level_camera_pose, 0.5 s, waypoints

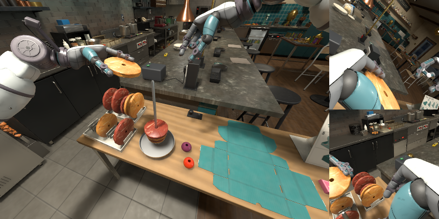R 80 122 437, -54 82 -19, -33 0 94, 31, tips 21 23 153, 21 94 154, 8 54 93. L -165 161 431, 90 30 -33, -34 -3 -94, 115, tips 21 8 153, 30 -120 156, 4 -134 153. Base. Head 6 41. Camera 623, 0 66 75, 100 0 0
R520530359446582481467500594031t500500500i500500500m500500500 L459540358590530467466497406115t500500500i500500500m500500500 B500500500 E500500

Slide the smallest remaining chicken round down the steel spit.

Rt500499500m500500501 L484542349594502466466501406100t499485503i499502500m502518502 E501500
